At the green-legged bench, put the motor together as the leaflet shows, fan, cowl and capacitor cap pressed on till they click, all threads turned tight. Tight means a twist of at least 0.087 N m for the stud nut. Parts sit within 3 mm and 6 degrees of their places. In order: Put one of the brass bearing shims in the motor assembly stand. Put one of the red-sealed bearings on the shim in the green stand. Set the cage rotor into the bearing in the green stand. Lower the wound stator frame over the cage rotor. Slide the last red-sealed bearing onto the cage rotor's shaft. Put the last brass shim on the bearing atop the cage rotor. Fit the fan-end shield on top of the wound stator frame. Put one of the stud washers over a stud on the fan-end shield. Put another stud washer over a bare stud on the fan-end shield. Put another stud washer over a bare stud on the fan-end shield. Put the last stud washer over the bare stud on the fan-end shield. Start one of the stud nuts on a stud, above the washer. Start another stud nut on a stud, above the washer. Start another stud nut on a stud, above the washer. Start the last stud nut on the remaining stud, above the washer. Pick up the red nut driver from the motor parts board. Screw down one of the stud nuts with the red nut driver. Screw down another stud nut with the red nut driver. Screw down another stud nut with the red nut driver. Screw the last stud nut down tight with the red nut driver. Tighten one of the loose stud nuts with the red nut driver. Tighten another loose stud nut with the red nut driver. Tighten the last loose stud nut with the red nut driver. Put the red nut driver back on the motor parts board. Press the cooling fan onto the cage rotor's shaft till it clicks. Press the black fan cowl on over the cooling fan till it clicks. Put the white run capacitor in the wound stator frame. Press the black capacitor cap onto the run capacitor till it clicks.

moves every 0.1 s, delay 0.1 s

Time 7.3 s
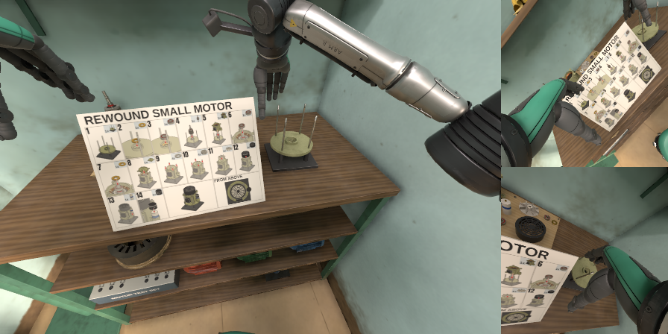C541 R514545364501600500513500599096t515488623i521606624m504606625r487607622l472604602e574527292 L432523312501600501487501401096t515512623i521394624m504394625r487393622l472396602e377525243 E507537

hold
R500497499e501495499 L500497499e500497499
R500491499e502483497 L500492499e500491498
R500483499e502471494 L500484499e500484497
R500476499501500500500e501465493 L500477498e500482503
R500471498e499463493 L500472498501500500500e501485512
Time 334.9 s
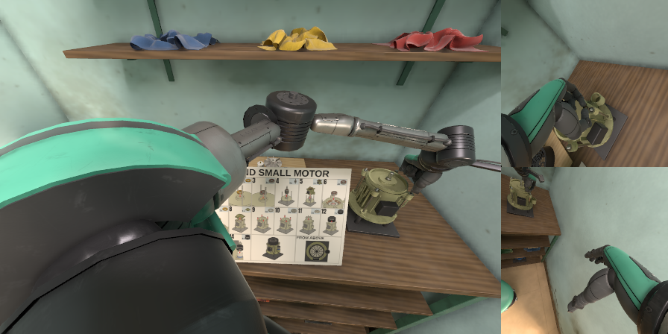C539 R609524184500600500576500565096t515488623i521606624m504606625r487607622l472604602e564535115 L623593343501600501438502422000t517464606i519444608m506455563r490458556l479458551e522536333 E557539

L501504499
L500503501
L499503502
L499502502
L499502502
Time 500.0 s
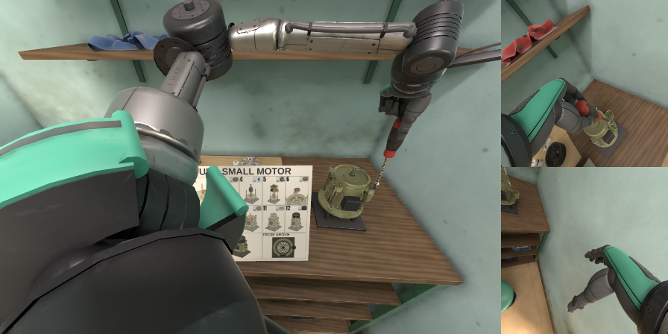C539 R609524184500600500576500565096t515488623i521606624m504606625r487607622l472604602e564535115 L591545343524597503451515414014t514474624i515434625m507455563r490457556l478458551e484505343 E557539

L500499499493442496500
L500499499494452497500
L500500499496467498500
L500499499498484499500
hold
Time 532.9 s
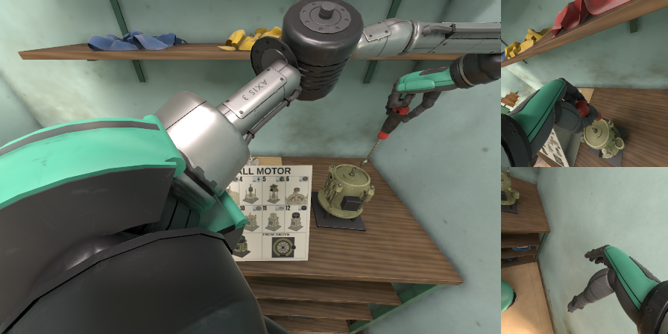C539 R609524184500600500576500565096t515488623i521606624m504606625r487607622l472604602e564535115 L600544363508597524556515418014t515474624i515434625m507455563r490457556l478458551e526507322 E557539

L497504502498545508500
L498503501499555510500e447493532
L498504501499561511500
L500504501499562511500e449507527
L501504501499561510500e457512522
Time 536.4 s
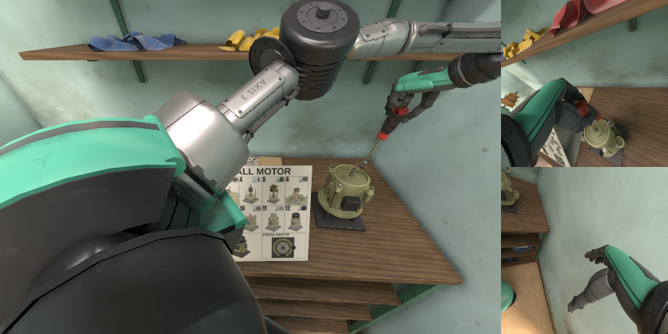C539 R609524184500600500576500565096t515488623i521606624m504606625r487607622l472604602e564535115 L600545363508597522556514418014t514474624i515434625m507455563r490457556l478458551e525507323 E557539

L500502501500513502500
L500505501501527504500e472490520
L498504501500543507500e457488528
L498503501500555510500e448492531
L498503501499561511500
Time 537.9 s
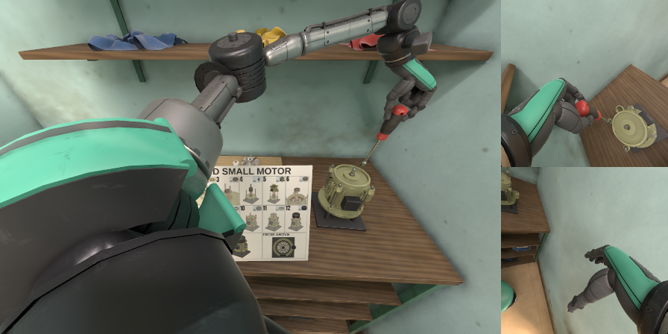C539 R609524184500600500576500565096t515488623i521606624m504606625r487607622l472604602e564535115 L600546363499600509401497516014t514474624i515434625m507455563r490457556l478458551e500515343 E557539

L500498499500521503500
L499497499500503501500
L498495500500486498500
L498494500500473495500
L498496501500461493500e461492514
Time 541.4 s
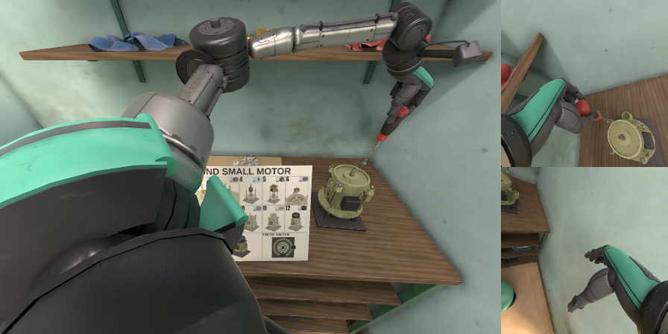C539 R609524184500600500576500565096t515488623i521606624m504606625r487607622l472604602e564535116 L601546363503599510404506473014t515473624i515433625m507455563r490457556l478458551e492510344 E557539

L502502501499550508500
L502501501499546508500
L502500500499539507500
L501498499500522504500
L500497498500505501500
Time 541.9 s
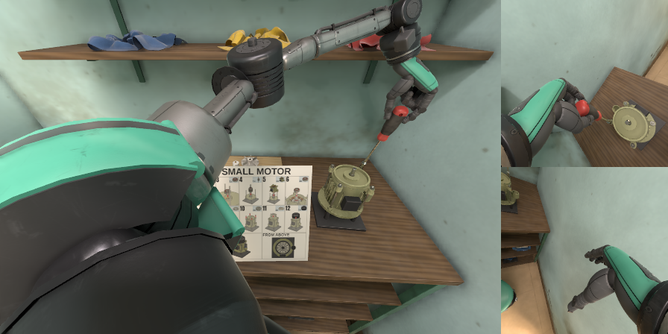C539 R609524184500600500576500565096t515488623i521606624m504606625r487607622l472604602e564535115 L601546363497600509410494542014t515473624i515433625m507455563r490457556l478458551e508516340 E557539

L498495500500487498500
L497494501500474495500
L497496501500462493500e460492514
L498498500500455492500e462489510
L499500499500451491500
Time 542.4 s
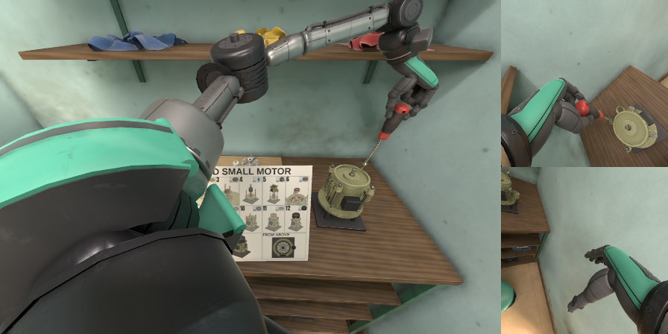C539 R609524184500600500576500565096t515488623i521606624m504606625r487607622l472604602e564535115 L601545363500600508401499510014t515473624i515433625m507455563r490457556l478458551e500515342 E557539

L500499498500449490500
L500499498500449490500e494481495
L499499499500446490500
L499499500500443490500
L500499500501440490500e536484481
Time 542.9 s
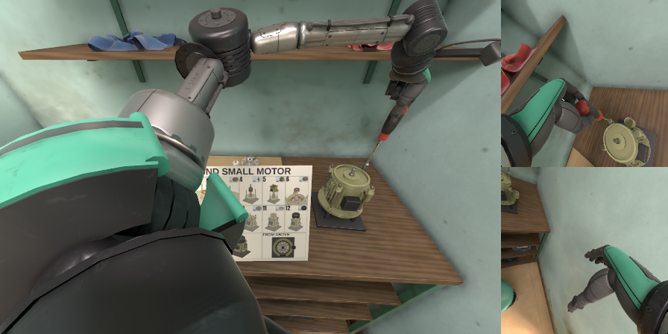C539 R609524184500600500576500565096t515488623i521606624m504606625r487607622l472604602e564535115 L600545363508599511431514429014t515473624i515433625m507455563r490457556l478458551e493507342 E557539

L501499500501439490500
L501498499501438490500e554494470
L500499498500439490500
L500499498500448492500
L500500498500459494500
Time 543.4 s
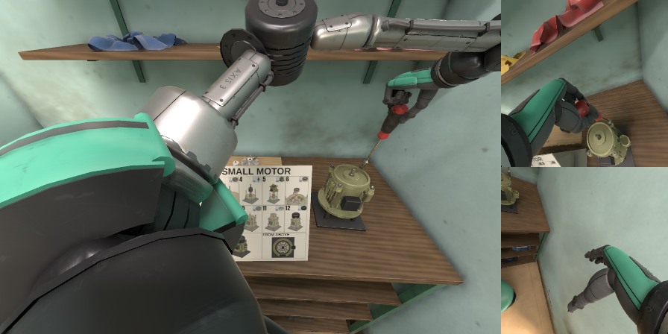C539 R609524184500600500576500565096t515488623i521606624m504606625r487607622l472604602e564535115 L600544363511597521530517406014t515473624i515433625m507455563r490457556l478458551e514503331 E557539

L499500498500476497500
L499500499500490499500
hold
hold
L499501500500507502500e492495504
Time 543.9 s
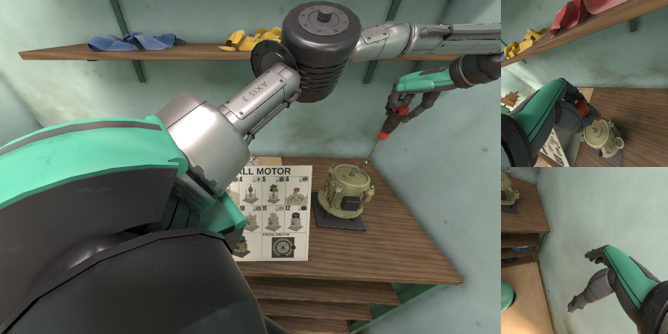C539 R609524184500600500576500565096t515488623i521606624m504606625r487607622l472604602e564535115 L600545363508597523557515419014t515473624i515433625m507455563r490457556l478458551e526507323 E557539

L498502499500515503500
L498503500500524504500
L498503500500531505500
L499503501500542507500e459492525
L499503501500552509500
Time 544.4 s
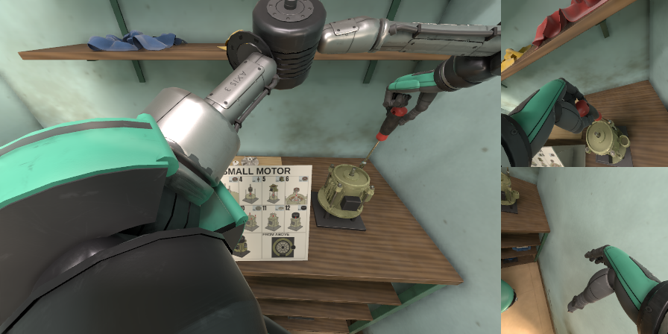C539 R609524184500600500576500565096t515488623i521606624m504606625r487607622l472604602e564535115 L600546363510597521522518404014t515473624i515433625m507455563r490457556l478458551e517504329 E557539

L499503501500558511500
L500501501499559511500e452509524
L501501500499558510500
L501500500499556509500
L501500500499553509500
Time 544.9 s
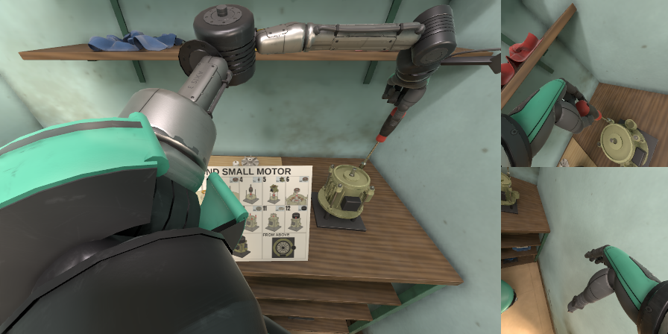C539 R609524184500600500576500565096t515488623i521606624m504606625r487607622l472604602e564535115 L600547363508599513436515424014t515473624i515433625m507455563r490457556l478458551e495506341 E557539

L501500501499551509500e497514505
L501500501499550509500
L502499501499551509500
L502499500499550508500
L502499500499544507500
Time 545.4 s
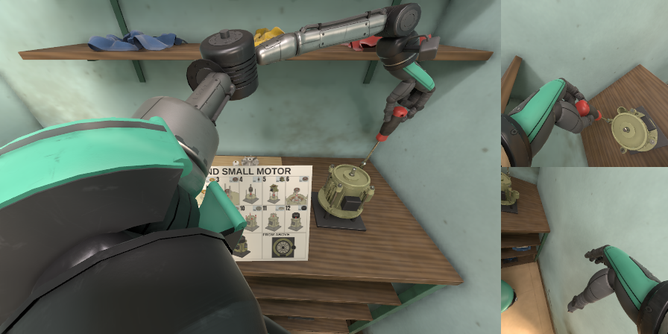C539 R609524184500600500576500565096t515488623i521606624m504606625r487607622l472604602e564535115 L600546363500600509401499513014t515473624i515433625m507455563r490457556l478458551e496514344 E557539

L501499500499534506500
L500497499
L499496498500499500500
L498494499500482497500
L497495501500470495500
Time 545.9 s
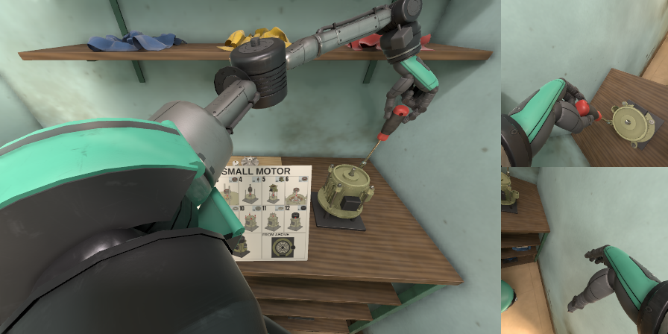C539 R609524184500600500576500565096t515488623i521606624m504606625r487607622l472604602e564535115 L600546363497600509412494547014t515473624i515433625m507455563r490457556l478458551e508516339 E557539

L498497501500460493500
L499498500500453491500
L499499499500450491500
L499500498500450491500
L500500498500448491500e498484495
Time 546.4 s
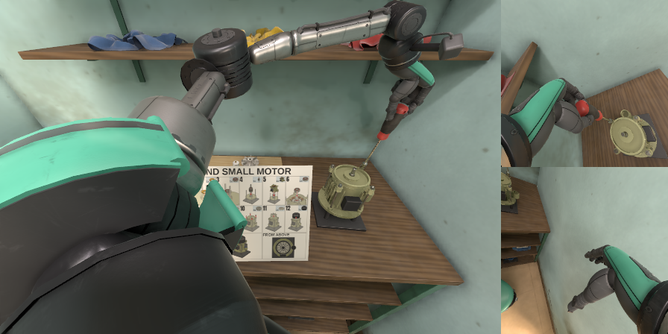C539 R609524184500600500576500565096t515488623i521606624m504606625r487607622l472604602e564535115 L600545363503600508402505480014t515473624i515433625m507455563r490457556l478458551e493514344 E557539

L500499499500445490500
L500499500501442490500e527481485
L500499500501440490500
L500499500501439490500e548489475
L500499500501438490500e555492468
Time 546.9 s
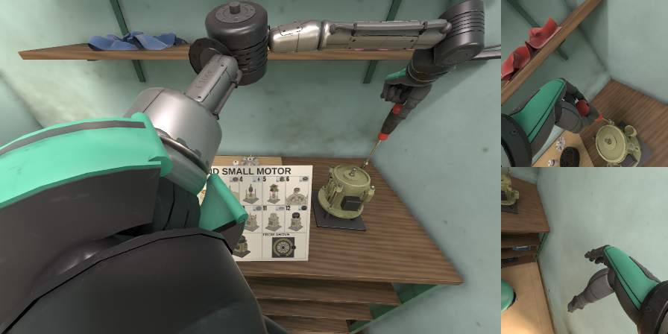C539 R609524184500600500576500565096t515488623i521606624m504606625r487607622l472604602e564535115 L600545363511598515473518405014t515473624i515433625m507455563r490457556l478458551e500506339 E557539

L500499499501441491500
L501499498500450492500
L500500497500464495500
L499500498500481498500
L498500499500493500500
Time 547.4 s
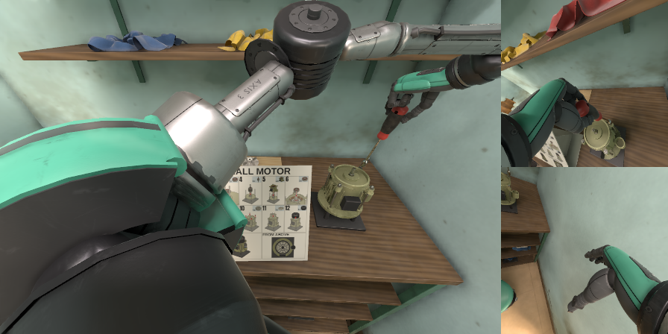C539 R609524184500600500576500565096t515488623i521606624m504606625r487607622l472604602e564535115 L600545363508597523554516417014t515473624i515433625m507455563r490457556l478458551e523507325 E557539

L498500500
L499500500500500500500
L500500500500504500500
L500502501500516502500e483492512
L500504501500531505500
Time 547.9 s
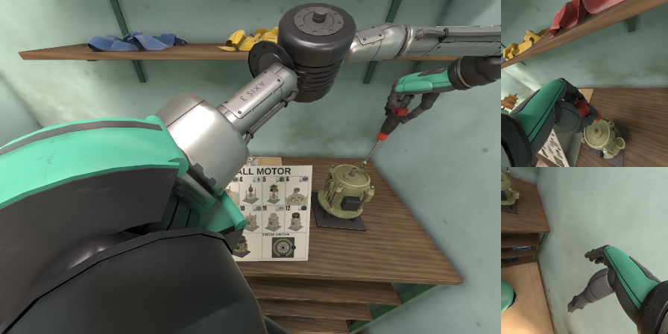C539 R609524184500600500576500565096t515488623i521606624m504606625r487607622l472604602e564535115 L600545363508597523555515418014t515473624i515433625m507455563r490457556l478458551e525508324 E557539

L498504501500546508500
L498504501499556510500e447495532
L498504502499561511500e445500530
L500504502499562511500e450508526
L501504502499561511500e458514521
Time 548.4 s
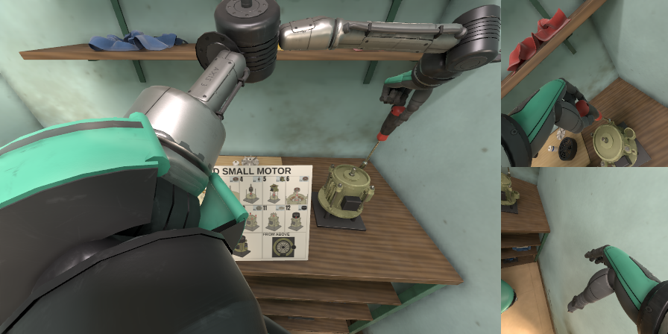C539 R609524184500600500576500565096t515488623i521606624m504606625r487607622l472604602e565535116 L600546363510598515467518407014t515473624i515433625m507455563r490457556l478458551e504504337 E557539

L502503502499558510500e470517515
L502503501500555509500
L501503502500552509500
L501503502499550509500
L502502502499550509500
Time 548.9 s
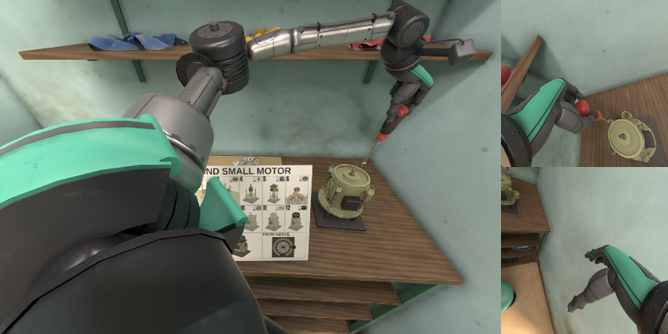C539 R609524184500600500576500565096t515488623i521606624m504606625r487607622l472604602e564535116 L600546363504600509403506476014t516473624i515433625m507455563r490457556l478458551e492511344 E557539

L502502502499549509500
L502502501499545508500
L502502500499536506500
L501501499
L500499499499502501500
